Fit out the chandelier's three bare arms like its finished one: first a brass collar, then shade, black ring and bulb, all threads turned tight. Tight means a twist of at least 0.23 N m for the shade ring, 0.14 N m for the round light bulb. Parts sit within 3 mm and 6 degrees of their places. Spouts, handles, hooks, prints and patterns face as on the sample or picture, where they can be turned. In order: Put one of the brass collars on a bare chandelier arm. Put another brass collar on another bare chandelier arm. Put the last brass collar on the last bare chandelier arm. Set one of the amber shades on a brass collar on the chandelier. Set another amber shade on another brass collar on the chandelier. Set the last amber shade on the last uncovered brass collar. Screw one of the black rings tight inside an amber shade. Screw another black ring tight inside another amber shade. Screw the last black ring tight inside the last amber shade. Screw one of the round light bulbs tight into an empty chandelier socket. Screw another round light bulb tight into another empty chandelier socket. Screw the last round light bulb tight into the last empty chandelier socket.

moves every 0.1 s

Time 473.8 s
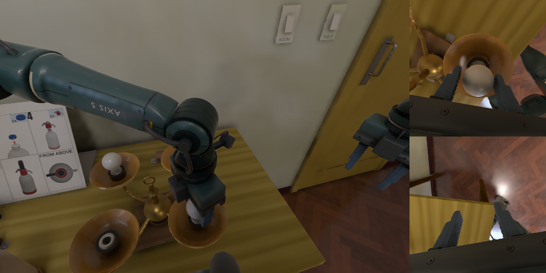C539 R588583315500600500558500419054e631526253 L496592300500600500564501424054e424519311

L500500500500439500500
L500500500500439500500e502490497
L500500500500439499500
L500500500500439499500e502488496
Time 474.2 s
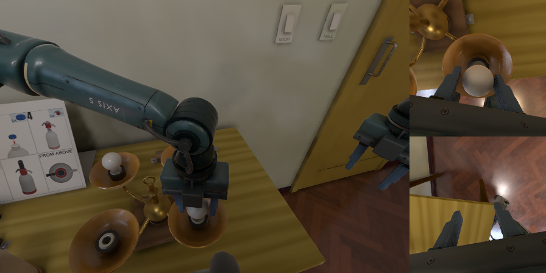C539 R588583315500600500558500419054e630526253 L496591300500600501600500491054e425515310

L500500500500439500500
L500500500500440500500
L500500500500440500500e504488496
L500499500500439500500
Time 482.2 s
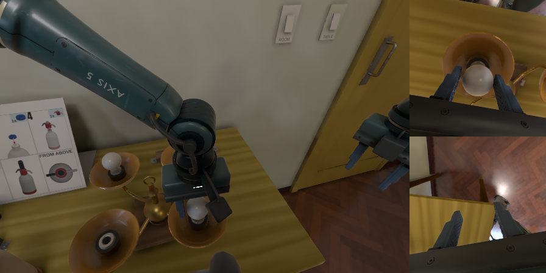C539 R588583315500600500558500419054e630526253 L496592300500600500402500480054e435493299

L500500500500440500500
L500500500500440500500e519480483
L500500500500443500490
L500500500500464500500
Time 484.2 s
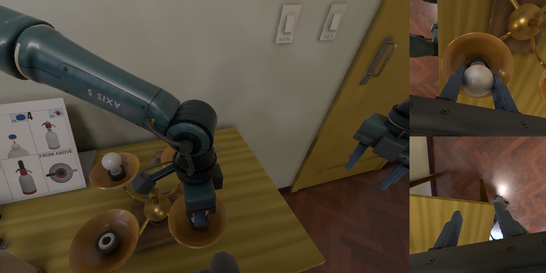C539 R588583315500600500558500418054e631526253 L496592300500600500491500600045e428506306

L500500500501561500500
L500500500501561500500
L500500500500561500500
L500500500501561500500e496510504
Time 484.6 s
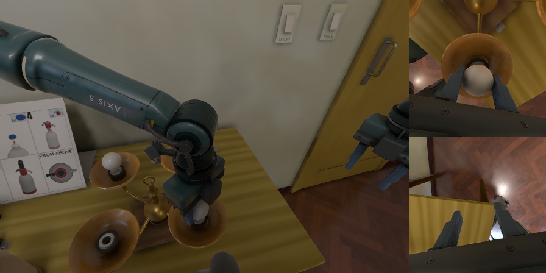C539 R588583315500600500558500419054e631526253 L496592300500600500564500577045e426512309

L500500500501561500500
L500500500500561500500e498508503
L500500500500561500500
L500500499500562500500
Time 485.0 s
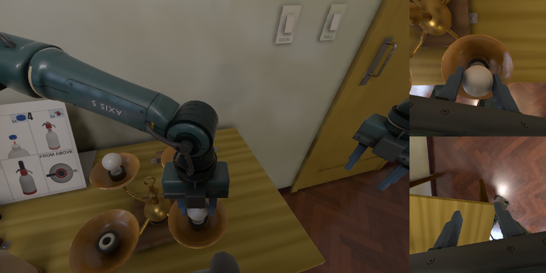C539 R588583315500600500558500419054e631526253 L496593300500600500600500491046e425516310

L499501499500563500497e497509502
L499501499500564500497
L499501499500565500506
L499501499500565500500
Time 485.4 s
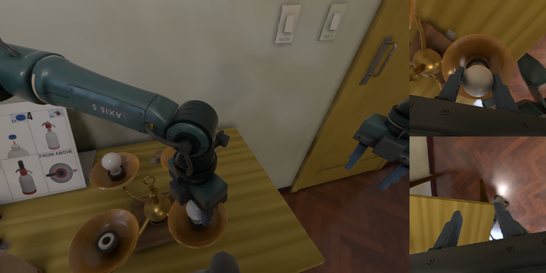C539 R588583315500600500558500419054e630526253 L496593300500600500557500418047e424520311

L499501499500561500500e499505501
L499501500500541500500
hold
L500501500500506500500
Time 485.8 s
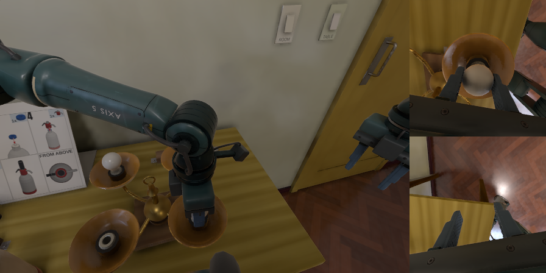C539 R588583315500600500558500418054e631526253 L496593300500600500516500401045e423521311

hold
hold
hold
L500501500500502500517
hold
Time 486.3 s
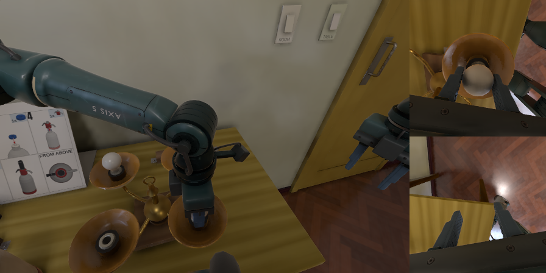C539 R588583315500600500558500419054e631526253 L496593300500600500515500401051e423521311

hold
hold
hold
hold
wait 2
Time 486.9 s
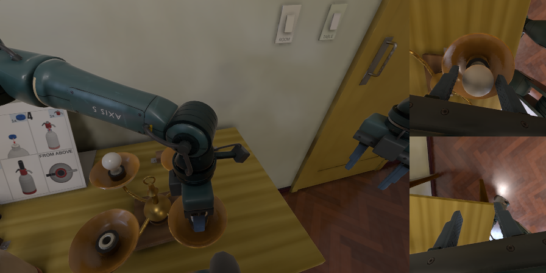C539 R588583315500600500558500419054e631526253 L496593300500600500514500401062e423521311

L500492500
L500483500
L500473500
L497466501500498500500
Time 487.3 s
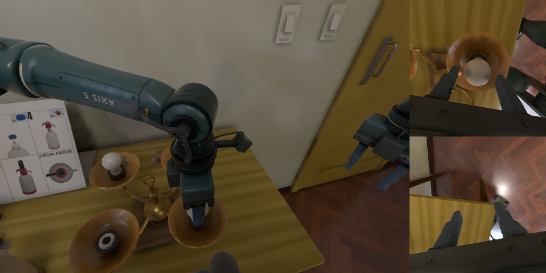C539 R588583315500600500558500419054e631526253 L496584300500600500514500401062e423519310

L482464503500490500500
L464467506500480500500
L449478508500472500500e448492472
L441488510500467501500e443499466
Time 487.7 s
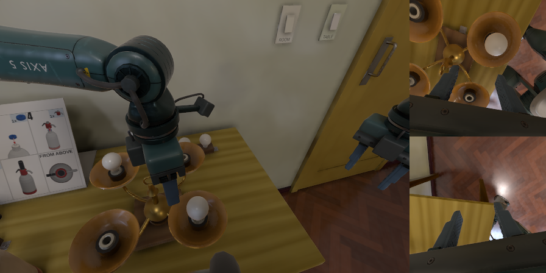C539 R588583315500600500558500419054e631526253 L480573303501600500544500410062e408514302

L438496510500465501500e444508462
L438500510500465501500e446515459
L437502510500465501500e452520457
L438502510500465501500e458523456
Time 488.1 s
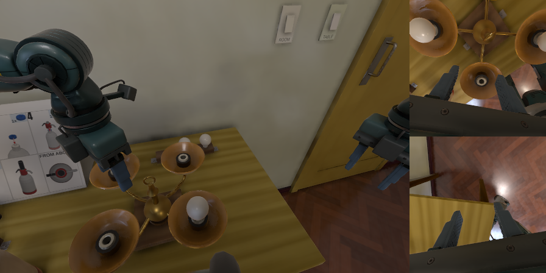C539 R588583315500600500558500419054e631526253 L454572307500600500582500443062e385519284

L440503510500466500500e466523456
L445503509500469501500
L459502507500477501500
L474501505500486501500
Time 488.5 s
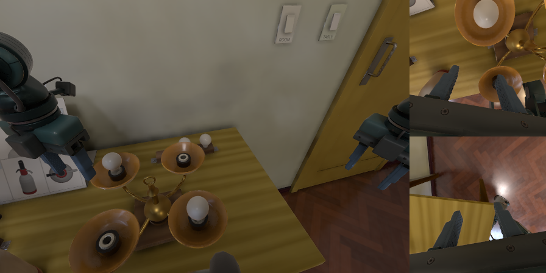C539 R588583315500600500558500418054e631526253 L434573310501600501598500479062e373528268

L487501503500493501500
hold
hold
hold
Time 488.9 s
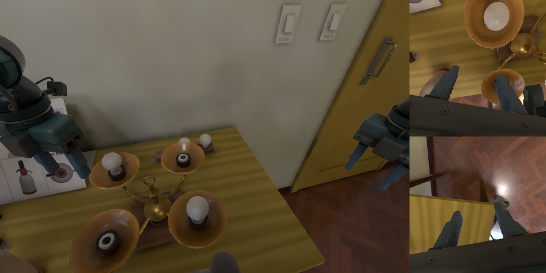C539 R588583315500600500558500419054e631526253 L432573310500600500599500483062e372530266

B500500503
B500500511
B500500524
B500500536
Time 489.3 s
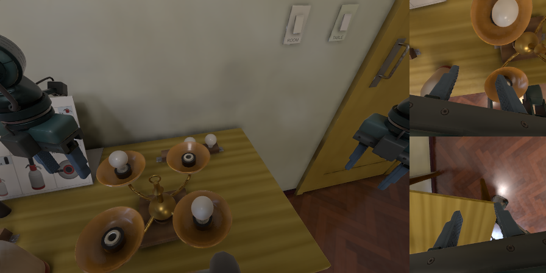C539 R588583315500600500558500419054e631526251 L432573310500600500599501483062e373530268

B500500548
B500500557
B500500566
B500500572
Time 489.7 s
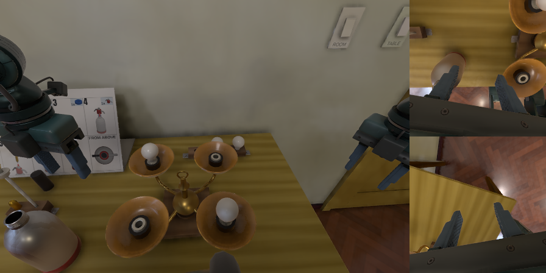C539 R588583315500600500558500419054e630526253 L432573310500600500598500483062e372530266

B500500576
B500500578
B500500579
B500500577
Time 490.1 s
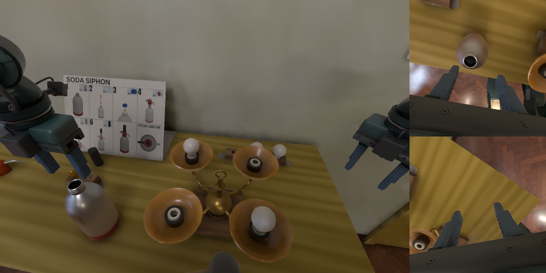C539 R588583315500600500558500419054e631526249 L432573310500600501598500483062e373530270

B500500573
B500500567
B500500559
B500500549
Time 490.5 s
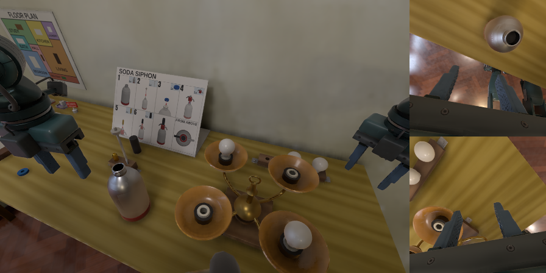C539 R588583315500600500558500419054e631526250 L432573310500600501598500483062e373530268

B500500538
B500500526
B500500513
hold
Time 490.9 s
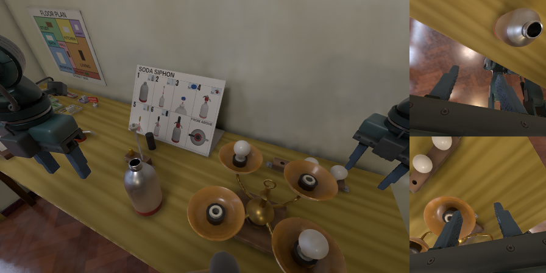C539 R588583315500600500558500419054e631526253 L432573310500600501598500483062e372530266

hold
hold
hold
R500500501500499500513
R500502506500491500500
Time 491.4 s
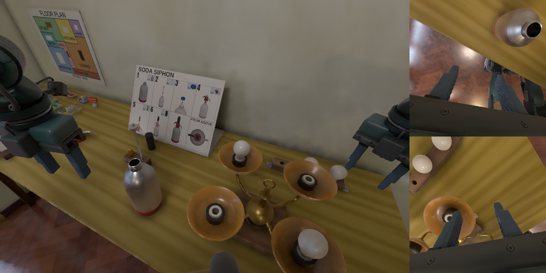C539 R588583315500600500558500419057e631526253 L432573310500600500598500483062e372530266

R501503512500481500500
R501506522500468500500
R501508529500458500500
R501509533500452499500
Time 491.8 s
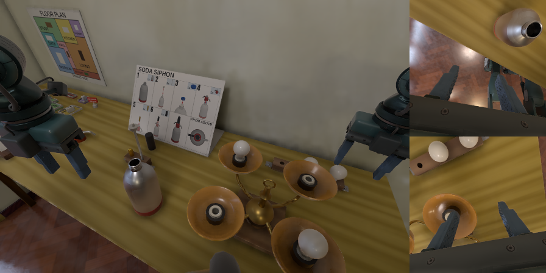C539 R588585324500600500587500450067e628526259 L432573310500600501598500483062e372530266

R502508533500450499500e488497524
R502508533500450500500e487498524
R502509533501450500500e487501523
R501509533501450500500
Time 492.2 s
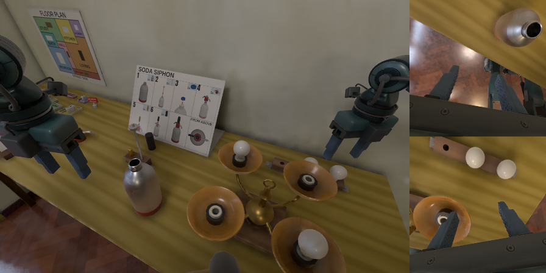C539 R589589338500600500598500521067e622526270 L432573310500600501598500483062e372530266

R501509533501450499500
R501511533501450499500
R502515532501452500500
R502528526500460500500
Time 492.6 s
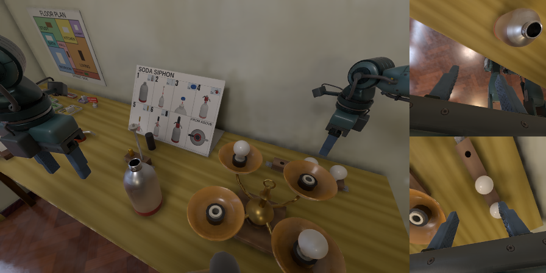C539 R589594351500600500560500580067e615529281 L432573310500600501598500483062e372530266

R501539519500470500500
R500537511501484500500
R500525504
R501512500501499499500
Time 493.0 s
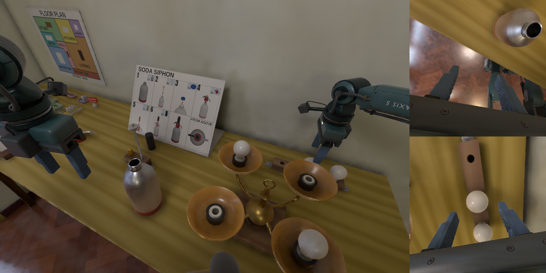C539 R589608357499600500536500593067e611536286 L432573310500600500598500483062e372530266

hold
R500500500500500500500
hold
R500501500
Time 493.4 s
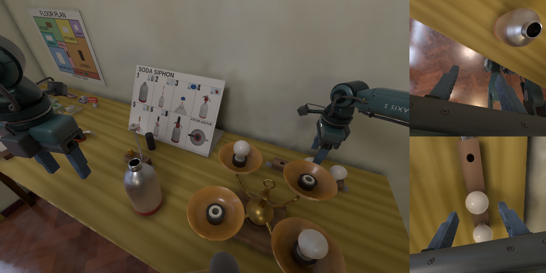C539 R590609357500600500536500593067e611537286 L432573310500600500598500483062e372530266

R500507500
R500514500
R499521500e497507503
R499525500e496507504
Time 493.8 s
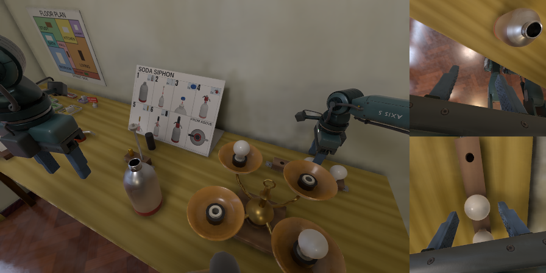C539 R589616357500600500536500593067e610539287 L432573310500600500598500483062e372530266

R500523500
R500518499500501500476
R500510499
hold
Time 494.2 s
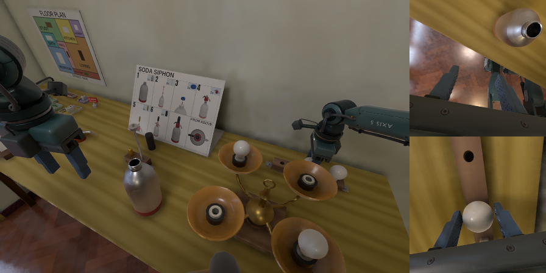C539 R589622356500600500537500593049e609542288 L432573310500600500598500483062e372530266

hold
hold
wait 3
R500491500
R500481500
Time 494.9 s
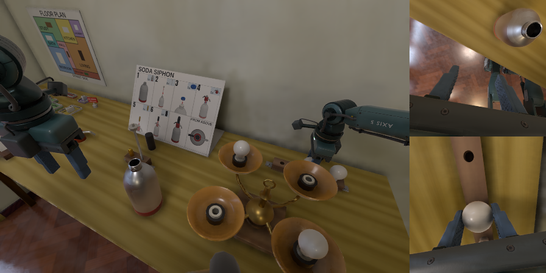C539 R589621356500600500537500593045e610541288 L432573310500600500598500483062e372530266

R499468500500499500500
R498458498500498500500
R493447495500493500500
R487441492500486500500
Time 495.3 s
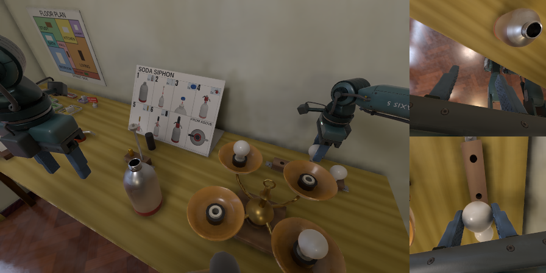C539 R588604355500600500532500595045e612534285 L432573310500600500598500483062e372530266

R478442486500476500500
R469447481500467500500
R462457476499459499500e499479495
R457467474499454499500e497482497
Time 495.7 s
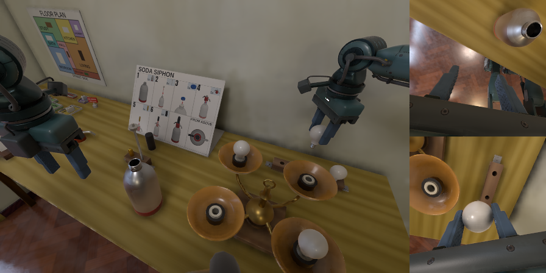C539 R578583350499600501496499600045e613524282 L432573310500600500598500483062e372530266

R454477472500451500500e496488500
R454483472500450500500e494492503
R454487472500450499500e491493506
R454489473500450499500e488493509
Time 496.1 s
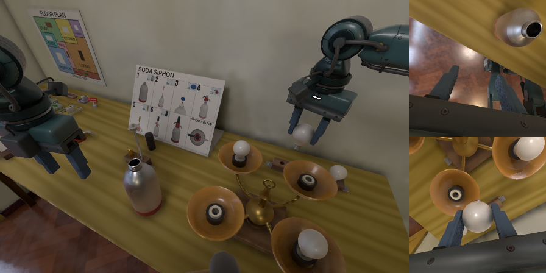C539 R557573336500600501425500566045e610520283 L432573310500600500598500483062e372530266

R454489473499451500500e486494511
R454489472499451500500e484494512
R454490472500450500500e480494514
R454490472500450500500e477494515
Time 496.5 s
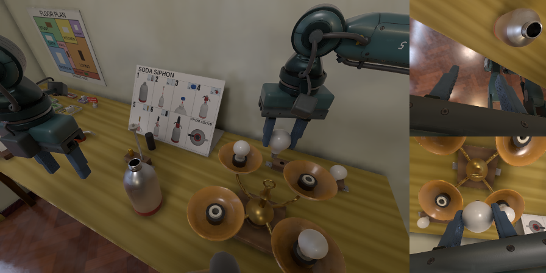C539 R537569324500600501400500499045e604517288 L432573310500600500598500483062e372530266

R454492472500451499500e475495516
R454495472500451499500e471498518
R454502473499451500500e468501519
R455511474499452500500e467506519
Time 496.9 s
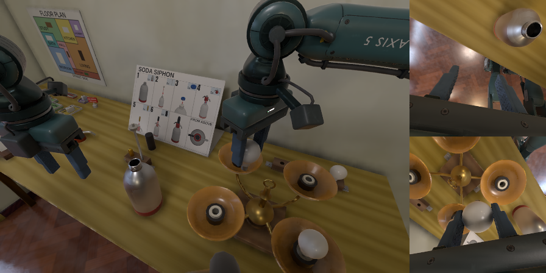C539 R518567312500600500426500432045e591516295 L432573310500600501598500483062e372530266

R462526478500459500500e470514518
R471539483500468500500e476518515
R483536490500482500500e486519511
R493525496500493500500e494513506
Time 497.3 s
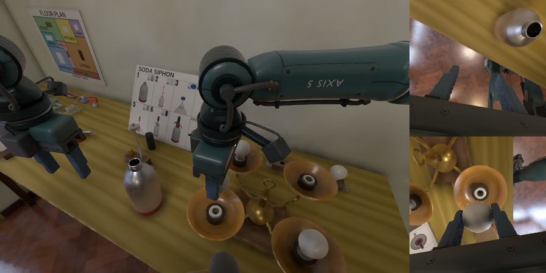C539 R505580304500600500465500406045e581522301 L432573310500600500598500483062e372530266

R499513499
hold
hold
hold
hold
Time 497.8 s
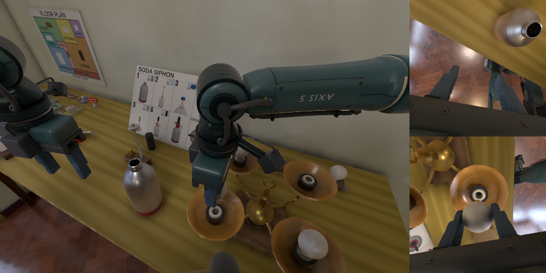C539 R505583304500600500466500406045e580524302 L432573310500600500598500483062e372530266

R501504499500498500500
R502508497500496500500
R503512496500496500500
R502513497
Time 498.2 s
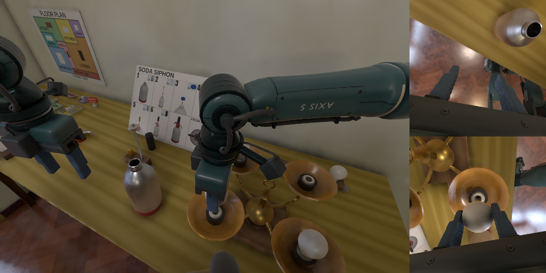C539 R506587303500600500471500404045e581526302 L432573310500600500598500483062e372530266

R501512499500499500500
R500509500
R500509500
R500509500
